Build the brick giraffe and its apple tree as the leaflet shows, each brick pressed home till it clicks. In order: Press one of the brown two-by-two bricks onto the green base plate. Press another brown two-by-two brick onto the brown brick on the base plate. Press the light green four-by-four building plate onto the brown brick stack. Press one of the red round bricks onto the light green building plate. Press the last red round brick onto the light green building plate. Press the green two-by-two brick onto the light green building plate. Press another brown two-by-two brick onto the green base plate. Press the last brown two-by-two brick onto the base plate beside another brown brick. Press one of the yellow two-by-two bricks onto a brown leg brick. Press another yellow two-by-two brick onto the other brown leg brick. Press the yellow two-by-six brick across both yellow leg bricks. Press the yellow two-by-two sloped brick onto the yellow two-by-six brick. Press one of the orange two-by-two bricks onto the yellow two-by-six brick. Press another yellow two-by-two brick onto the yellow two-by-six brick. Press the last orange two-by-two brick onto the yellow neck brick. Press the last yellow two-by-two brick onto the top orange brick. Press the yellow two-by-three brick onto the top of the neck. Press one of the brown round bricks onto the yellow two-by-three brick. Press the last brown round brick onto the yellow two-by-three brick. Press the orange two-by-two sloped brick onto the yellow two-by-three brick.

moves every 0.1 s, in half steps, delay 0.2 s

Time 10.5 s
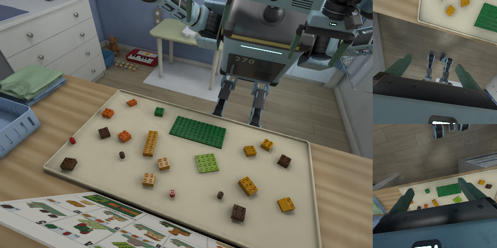C547 R523565426501600500595499469110e469547468 L603575390500600499405500530110e674546390

hold
B503498500
B513493499
B525486499
B536480499
B545475498
B550472497
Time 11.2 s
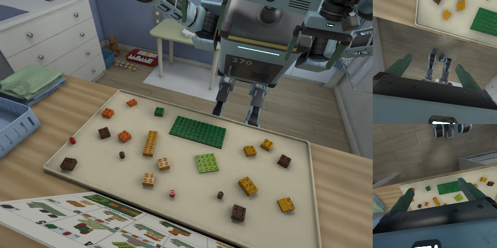C547 R515565419501600499595499469110e461547461 L594575383500600499405500530110e666546382

B552471497
B551471498
B547473498
B540477498
B531483499
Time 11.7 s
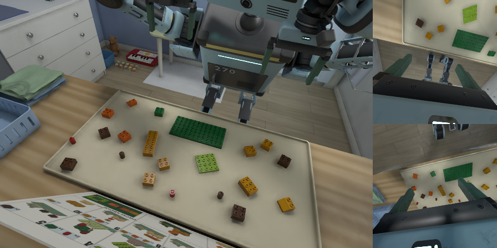C547 R490565397501600500595499468110e437547441 L569575361500600499405501531110e641546360

B520490499
B507496500
hold
hold
hold
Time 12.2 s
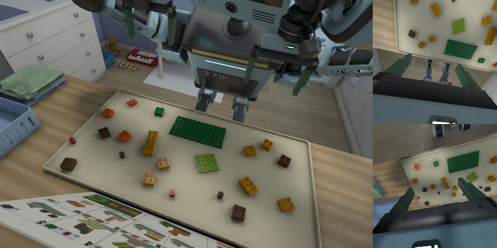C547 R482565391501600500595499468110e429547434 L561575354500600499405501532110e633546352

hold
hold
hold
R486512486500516500460 L494514482500514500460
R469526469500534500460 L489530460500528500460
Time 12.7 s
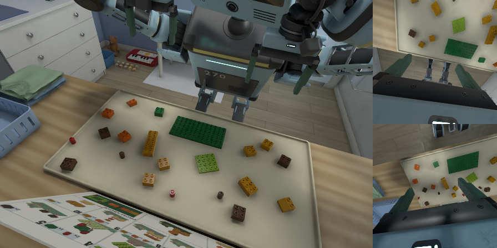C547 R483565391501600500595499468110e429547434 L562575354500600499405500532110e633546353

R456538456500550500460 L482546441500540500460
R453542451500560500460e489516504 L479552431500548500464
R451544449500564500471e492514501 L479558425500552500500
R450544451500562500500e490518500 L477560424499552502500
R450546451500564500500e491518498 L476564423499552502500
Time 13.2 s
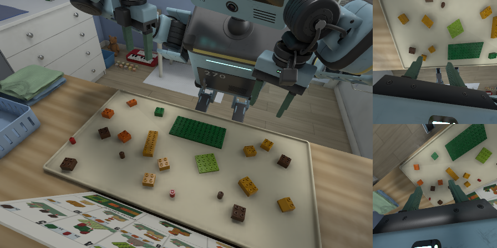C547 R471575379501600500570499428052e426551434 L557587338500600500424501565052e629557346

R451546449499564502500e494516495 L476564423500552500500
R451544449499562502500e498512490 L477564424500552500500
R451544449500562500500 L479564425499550502500
R451546449500564500500 L479566425499552502500e472534490
R451548449499564502500 L479568425499552502500e465532489
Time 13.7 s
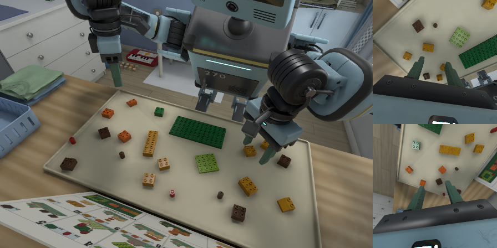C547 R457588365501600500516500401052e425556432 L551605317500600500464500593052e621569341

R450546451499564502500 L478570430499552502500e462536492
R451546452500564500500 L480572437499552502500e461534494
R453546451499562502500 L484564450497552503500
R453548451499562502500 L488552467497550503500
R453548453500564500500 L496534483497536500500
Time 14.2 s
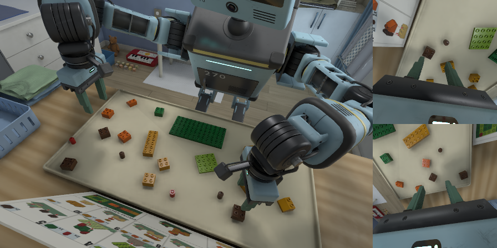C547 R443601351501600500455500410052e426560426 L546624300500600501513499599052e611578339

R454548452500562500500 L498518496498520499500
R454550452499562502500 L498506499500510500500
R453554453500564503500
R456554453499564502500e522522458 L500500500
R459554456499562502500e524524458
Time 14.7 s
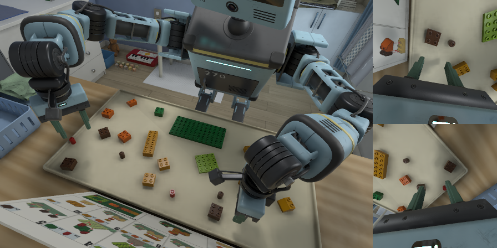C547 R430615338501600501412501453052e430566415 L545629297500600500532499595052e609581338

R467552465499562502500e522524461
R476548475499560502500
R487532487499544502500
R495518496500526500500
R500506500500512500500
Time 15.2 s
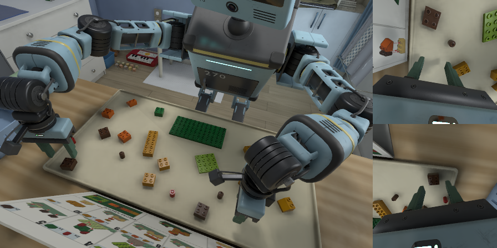C547 R422628330500600500400500506052e435572407 L545629297500600500532500595052e609581338

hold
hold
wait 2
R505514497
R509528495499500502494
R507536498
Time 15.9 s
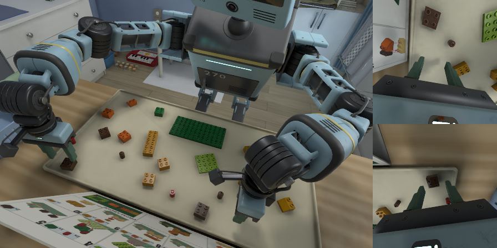C547 R422629330500600500401500511052e435573406 L545629297500600500532500595052e609581338

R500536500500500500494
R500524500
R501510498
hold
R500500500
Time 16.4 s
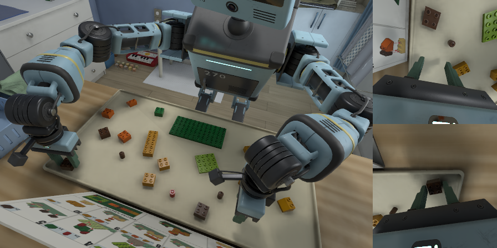C547 R423637330500600500401500511039e434576406 L545629297500600500532500595052e609581338

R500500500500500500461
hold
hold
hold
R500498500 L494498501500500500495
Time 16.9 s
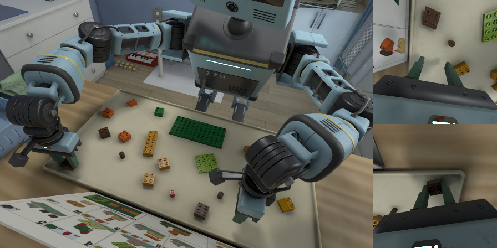C547 R423637329500600500401500511031e434576406 L545629297500600500532500595052e609581338

R500492500 L476496501500502500500
R503484503 L457496501499504502500
R520474511500492500500 L449496502499506502500
R537468521500482500500 L448496501500506500500
R559468533500472500500 L446496502500506500500
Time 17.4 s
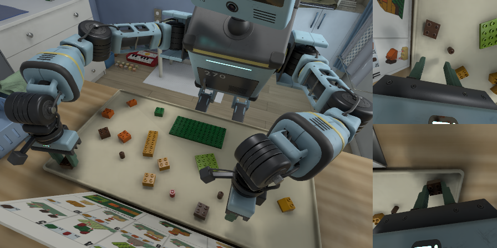C547 R425634330500600500400500509031e433574408 L537628298500600500535500594047e601581339

R572474541501466498500 L446500502500506500500
R580480545501464498500 L448504501500506500500
R582484545501466498500e487478528 L453506500499506502500
R582488545501466498500e492478522 L470510501497506500500
R584490546501464498500 L490512500
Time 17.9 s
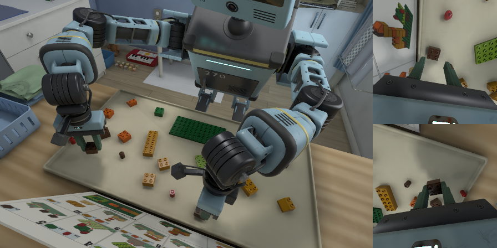C547 R445627341500600499402500478031e428568417 L523629298500600501540500592047e584581344

R584492543500464500500 L498508499
R584492543500464500500
R584494546503464500500 L500500500
R582498545503464500500
R584500543501464498500e512484492
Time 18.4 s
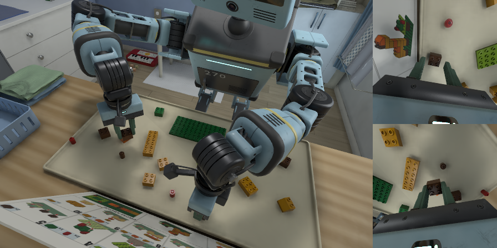C547 R468625354500600500416499446031e428564420 L522630298500600499541501591047e582582345

R584500543501464498500e515482489
R584502546500464500500
R582504545500466500500
R584510543501466498500
R581514541501464498500
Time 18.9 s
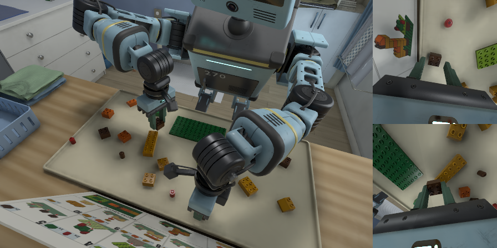C547 R491625366499600500439499421031e432561415 L522630298500600499541501591047e582582345

R566522534500464500500
R546524525500466500500
R525524513501474498500
R509518505501484498500
R502512501500492500500
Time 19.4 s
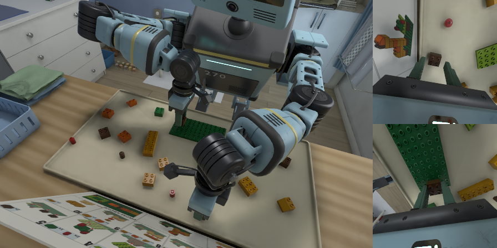C547 R507630374500600500466500406031e438562407 L522630298500600499541501591047e582582345

hold
hold
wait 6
R502506501e500498500
R502510501500500497500e499500502
R500508503
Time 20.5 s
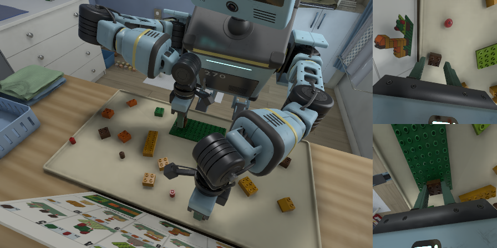C547 R507632375500600500470500405031e438563407 L522630298500600499541501591047e582582345

R499506502
R499506502
R499506502
R499508502
R500510500
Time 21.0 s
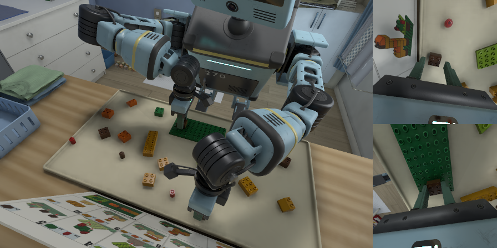C547 R507634375501600500470500405031e438564407 L522630298500600499541501591047e582582345

R500514500
R500516500
R500514500
hold
hold
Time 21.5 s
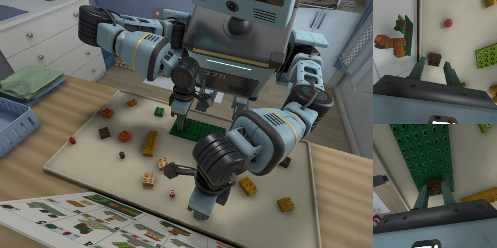C547 R507635375501600500470500405031e437564407 L522630298500600499541501591047e582582345

R500506500 L501516498501502498494
R500500500502500501512 L503530497
L503532497
L501522498
L500514500
L500508500
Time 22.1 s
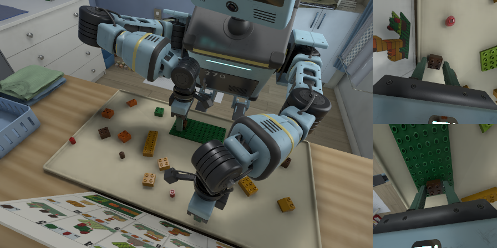C547 R507635375501600500470500405043e438564406 L522636298501600500542500591041e582585344

hold
hold
L500500500500500500460
hold
hold
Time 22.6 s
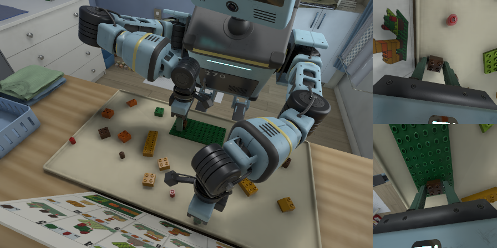C547 R507635375501600500470500405043e438564406 L522637298501600500542500591041e583586344

hold
R500496500 L500498500
R500480500 L500492500
R494464498 L499484504
R472458493 L495474522e515480497
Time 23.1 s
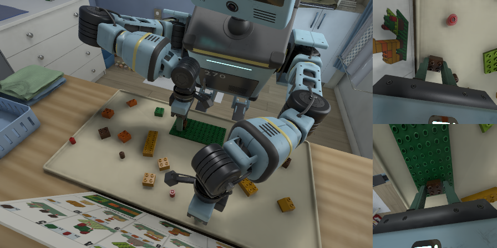C547 R507634375500600500470500405043e438564407 L522637298501600500542500591031e583586344

R446460487500500500491 L492466540500498500500e522474492
R422468482 L488464565e530478491
R407478478 L485470587501496498500e532482493
R401486475 L482476597501496498500e522488495
R401490475 L481482598503496500500e510488498
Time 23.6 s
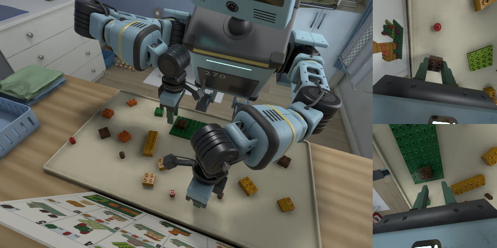C547 R494624372501600500470500405034e429563418 L520629309500600499541501591031e589580342

R401494475 L481486598503496500500
R402496474500502500500e477512538 L482488600500496500500
R402498474e482510532 L482490600500496500500
R401498475 L482492600503494500500
R401502475 L481496598
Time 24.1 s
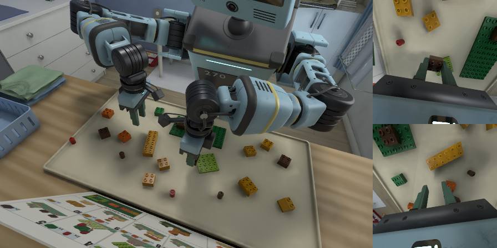C547 R466622364501600500469500405034e421567429 L515624336500600499537501593031e590577342

R400504474 L481498598501496498500
R401506472500502500500 L481500601500496500500e469492513
R402510474 L482504597502496501500e467490514
R402516474 L486508579503496500500
R407520475e503506487 L488512558500496500500
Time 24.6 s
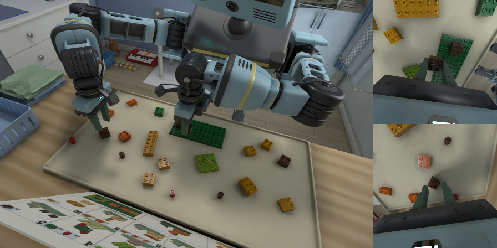C547 R438623357501600500468500405034e419572432 L510624364500600499533501594031e582575346

R428526480 L492514535
R452530486 L499514514500498500500
R475526492 L500512503
R493516496
hold
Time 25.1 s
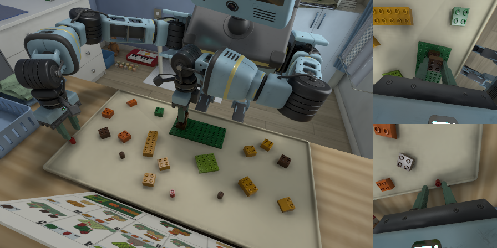C547 R418630352501600500468500405034e419575430 L507627375500600500530500595031e578576347

L500500500
hold
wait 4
L499504494
L499508492
L498510493
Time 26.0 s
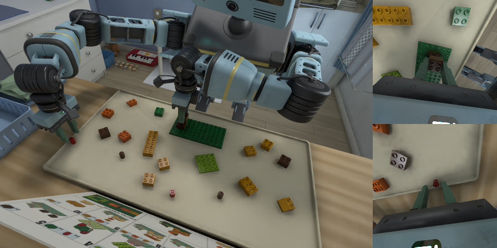C547 R418631352500600500468500405034e419575430 L507627375500600500530500595031e579577347

L497508497
L496506502
L497506500
L498508499
L500510500
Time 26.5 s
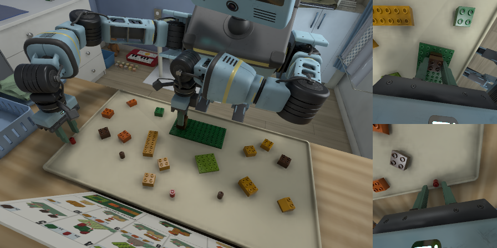C547 R418631352500600500468500405034e419575430 L507630374500600500530500595031e578578347

R498502499 L501514498
R498502499 L501516498
L501514498500500500500
hold
hold
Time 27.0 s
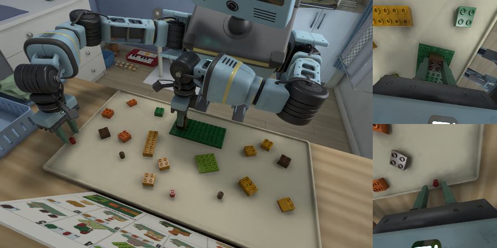C547 R418631352500600500468500405034e419575430 L507631374499600500531500595031e578579347

L501506498
L501500498500500500512
hold
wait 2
L500496500
L500480500
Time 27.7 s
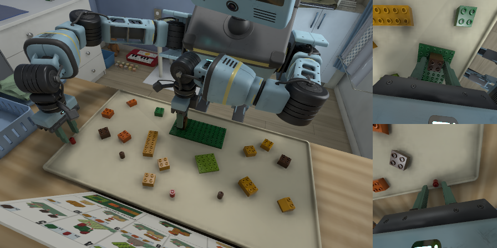C547 R418631352500600500468500405034e419575429 L507631374499600500531501595043e579579347

L501460498
L507446488500494500500
L517442470500488500540
L528456450500484500540
L536474434501480498536e548484483
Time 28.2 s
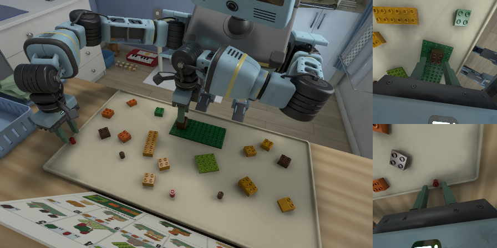C547 R418631352500600500468500405034e419575430 L509620370499600499526501596048e581573347

L539492428500478500500
L540502427500478500500
L539514428501478498500
L539522428500478500500
L539530431500478500500
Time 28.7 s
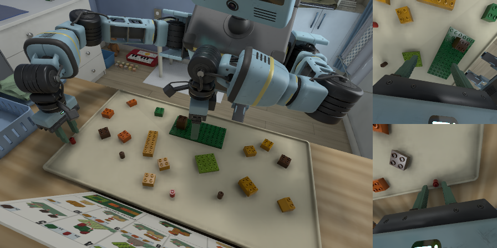C547 R418632352500600500468500405034e419575430 L519618351500600500506500600084e594573342

L535538436500478500500
L525542451498478499500e529516493
L517544467500478500500e522514495
L508530484500484500500
L504518495500490500500
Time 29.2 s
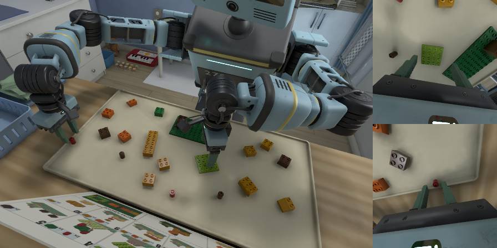C547 R418632352500600500468500405034e419575430 L527628336500600500485500599084e604579339

hold
L499504502
hold
hold
hold
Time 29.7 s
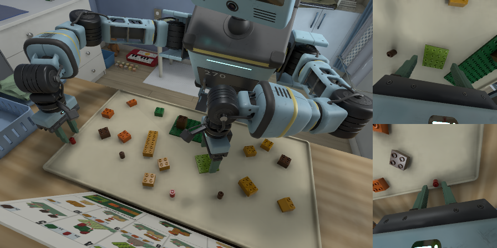C547 R418631352500600500468500405034e419575430 L528631336500600500481500598084e604580339

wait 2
L500514500498500499494
L501530498497500497500
L500532500
L500522500499500502494
L500514500
L501510498
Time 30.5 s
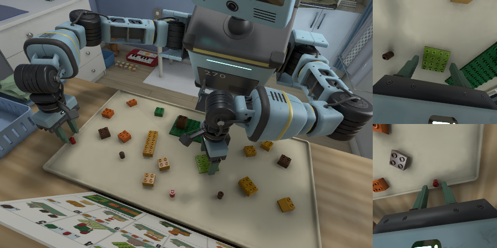C547 R418632352500600500468500405034e419575430 L528636336500600499481501598072e604583339

hold
hold
L500498500500500500460
L500498500500500500460
L500500500500500500490
